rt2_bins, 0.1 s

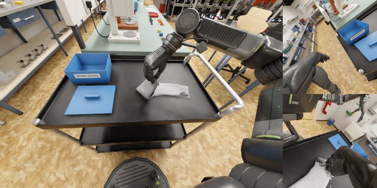R 460 -170 941, 0 0 -100, -19 98 0, 0, tips 14 36 125, 21 51 126, 4 49 126, -13 47 122, -28 49 110. L 424 379 1054, 0 0 -100, -100 9 0, 96, tips 15 13 123, 21 -104 125, 4 -107 126, -12 -107 122, -28 -104 102. Base. Head -16 40. Camera 174 -22 1229, 59 -21 -78, -26 -96 6

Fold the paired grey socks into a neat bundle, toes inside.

0 128 125 126 130 129 124 255 128 128 128 128 128 128 128 128 128 128 128 128 128 128 128 128 128 128 128 128 128 0 128 128 128 128 128 128 128 128 128 128 128 128 128 128 128 128 128 128 128 128
